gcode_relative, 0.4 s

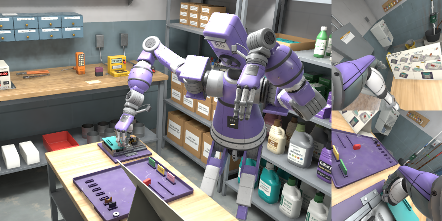R 245 -457 70, 0 1 -100, 99 -11 0, 12, tips 15 34 123, 24 58 125, 7 64 124, -10 43 56. L 569 124 454, 0 -1 -100, -100 0 0, 96, tips 15 12 123, 21 -106 124, 4 -106 125, -13 -107 122. Base. Camera 1639 302 834, -87 -35 -35, -39 92 4

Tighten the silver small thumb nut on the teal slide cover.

T1 G91 G1 X0.4 Y-0.1 Z0.2 A-0.1 B-0.1 C-16.4 S0.0
T1 M100 (thumb) 1.2 0.2 -0.1
T1 M100 (index) -0.6 -1.1 -0.1
